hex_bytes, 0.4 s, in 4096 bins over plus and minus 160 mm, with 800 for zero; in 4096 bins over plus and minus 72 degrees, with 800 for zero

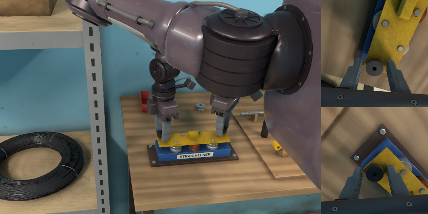R 208 578 888, 0 100 0, -51 0 -86, 41. L 23 579 855, 0 100 0, 39 0 -92, 40. Base. Camera 656, 2 50 87, 100 -3 0

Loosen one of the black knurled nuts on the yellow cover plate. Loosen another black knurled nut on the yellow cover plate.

7FF8008017FB800B5CFBA7FF801802800800B57FFF800800800
